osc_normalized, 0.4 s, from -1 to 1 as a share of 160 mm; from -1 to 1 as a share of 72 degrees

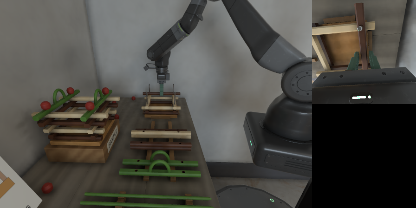R 600 -238 85, 0 0 -100, 29 -96 0, 26. Base. Camera 331 597 397, 31 -86 -40, -94 -34 -1

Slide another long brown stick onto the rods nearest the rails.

[0.000, 0.000, 0.052, 0.000, 0.000, 0.000, 0.42, 0.000, 0.000, 0.000]
